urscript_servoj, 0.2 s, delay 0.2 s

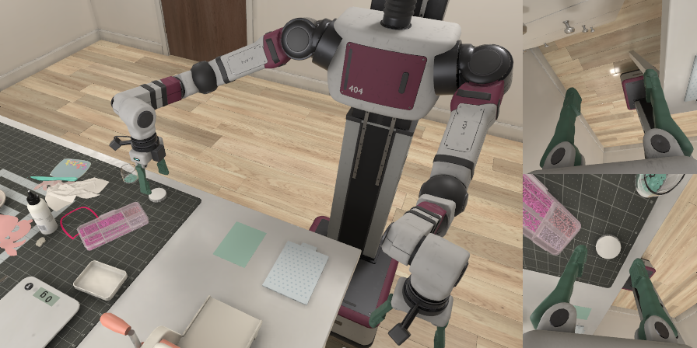R joints 20 61 64 -123 96 -111, 407 -490 827, 0 0 -100, -100 -7 0, 70. L joints 53 7 64 12 -115 13, 562 212 867, 0 0 -100, 0 -100 0, 100. Torso joints 711. Camera 988 136 1563, -66 -34 -67, -45 89 0
servoj([0.3404, 1.0576, 1.1255, -2.1490, 1.6679, -1.9298]) # right
rq_move(76) # right
servoj([0.9318, 0.1188, 1.1210, 0.2082, -2.0089, 0.2355]) # left
rq_move(0) # left
set_torso([0.711])

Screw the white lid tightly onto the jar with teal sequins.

servoj([0.3338, 0.9759, 1.0409, -2.2210, 1.5825, -1.9786]) # right
rq_move(87) # right
servoj([0.9302, 0.1193, 1.1247, 0.2085, -2.0108, 0.2358]) # left
